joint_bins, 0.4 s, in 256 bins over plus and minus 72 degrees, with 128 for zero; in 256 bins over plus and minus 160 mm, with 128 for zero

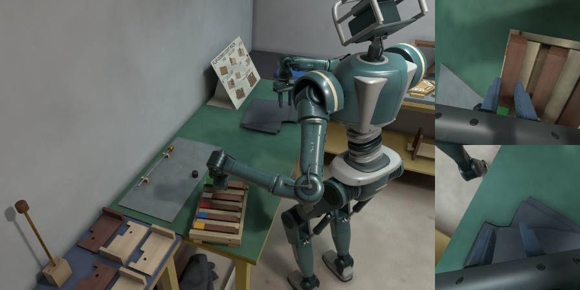R joints 66 10 -72 83 -104 103 -102, 428 8 141, -19 3 -98, 14 99 0, 40. L joints -51 29 63 110 -96 91 -164, 159 511 88, 34 -32 -88, -67 58 -47, 24. Torso joints 423. Base. Camera -663 980 989, 70 -38 -60, -50 -87 -3

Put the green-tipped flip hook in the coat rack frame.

128 128 128 128 128 128 128 94 126 130 127 129 123 128 130 1 128 128 128 128
